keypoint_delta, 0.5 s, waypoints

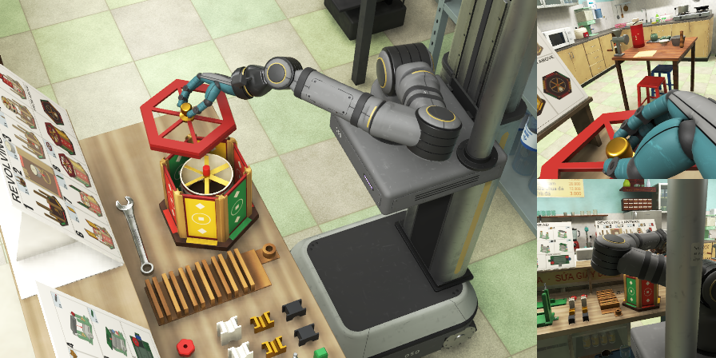R -148 1255 1181, -68 57 -46, -57 0 82, 18, tips 12 25 105, 18 55 106, 3 55 105. Base. Camera 1507, 1 78 62, 100 -1 0

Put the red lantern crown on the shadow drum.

R529533432513500492525501463t503512496i499491498m500498499 B501501501
